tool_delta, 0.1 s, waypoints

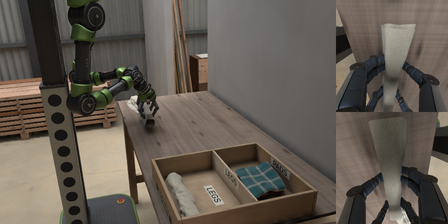R -136 617 1619, -4 99 10, -98 -2 -18, 30, tips 0 -23 146, 12 24 147, -12 23 147. L -157 619 1727, 0 99 -11, 98 2 17, 29, tips 0 26 145, 12 -19 147, -12 -20 147. Base. Camera 685, -2 35 94, 100 4 0

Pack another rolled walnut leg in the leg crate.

R502496488500500500485t500518494i500488496m500487496 L496503489499500498485t500485495i500514495m500513495 B500501500
